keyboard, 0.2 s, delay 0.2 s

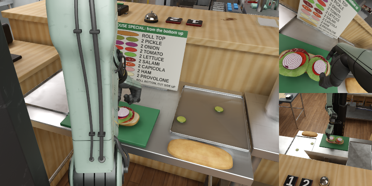R -44 520 701, -7 99 -10, 61 12 79, 37, tips 20 18 137, 20 95 138, 8 53 89, -13 49 80. Base. Camera 609, 2 54 84, 100 -4 0

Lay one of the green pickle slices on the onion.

-
